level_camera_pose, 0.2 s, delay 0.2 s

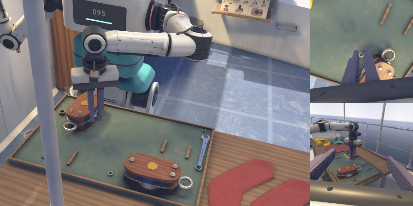R -459 438 1184, 61 7 -79, -79 7 -61, 128. L -127 672 861, 1 100 0, -96 1 -27, 12. Base. Camera 770, 5 58 82, 100 -8 0
R385610546561507421421507439128 L468668465501600500404501473012 B500500500

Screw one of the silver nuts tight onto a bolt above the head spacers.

L455661474501600500411501454007
